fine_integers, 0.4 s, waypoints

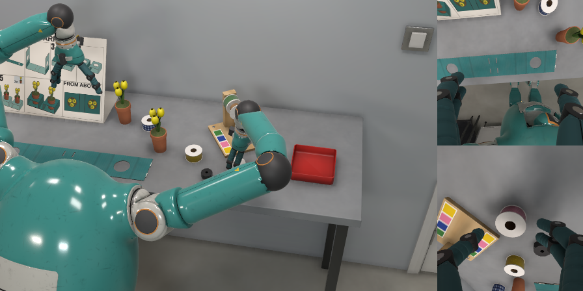R 476 -337 70, 21 17 -96, -97 12 -19, 76, tips 0 -47 146, 12 46 147, -12 46 147. L 408 163 289, 0 0 -100, 0 -100 0, 126, tips 0 75 145, 12 -74 147, -12 -74 147. Base. Camera -768 -719 1272, 70 25 -66, 32 -95 -2
47555,-33743,7011,-19233,21249,-204,7596,0,-4703,14560,1152,4616,14652,-1151,4590,14682,40780,16333,28915,31402,2,0,12610,0,7514,14544,1152,-7407,14654,-1152,-7407,14654,0,0,0

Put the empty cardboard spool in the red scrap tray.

47271,-35105,8884,-17074,18873,-335,7668,0,-4733,14560,1151,4653,14652,-1151,4587,14673,40793,16336,28899,31413,2,3,12610,0,7514,14544,1152,-7407,14654,-1151,-7407,14654,0,-10,0
